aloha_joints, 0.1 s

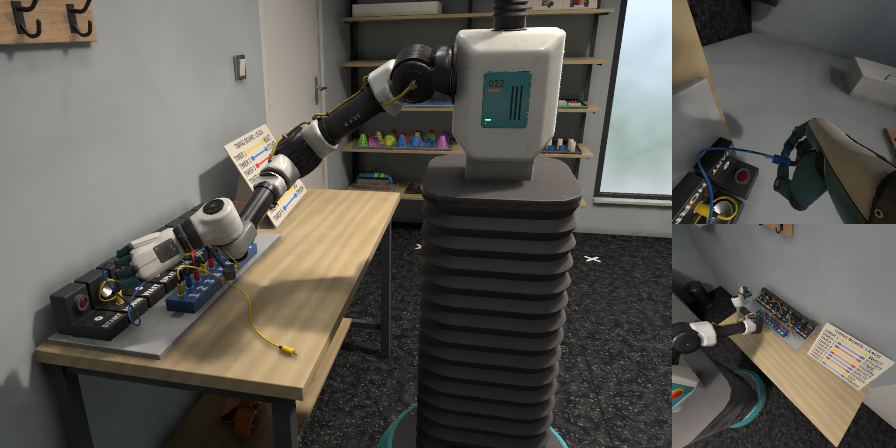R joints -15 57 82 -25 -42 27, 385 -706 869, -4 -90 -43, 100 -4 0, 1, tips 17 34 107, 20 56 108, 7 45 63, -10 44 55, -22 42 51. Torso joints 330. Base. Camera 1187 -62 1307, -91 -24 -34, -24 97 -3
[-0.264, 0.995, 1.430, -0.439, -0.736, 0.475, 0.01, 0.017, 0.034, 0.107, 0.020, 0.056, 0.108, 0.007, 0.045, 0.063, -0.010, 0.044, 0.055, -0.022, 0.042, 0.051, 0.330, 0.000, 0.000, 0.000]

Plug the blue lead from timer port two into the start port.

[-0.281, 1.026, 1.452, -0.417, -0.752, 0.488, 0.00, 0.018, 0.044, 0.102, 0.021, 0.047, 0.103, 0.007, 0.045, 0.062, -0.010, 0.043, 0.055, -0.022, 0.041, 0.051, 0.324, 0.000, 0.000, 0.000]
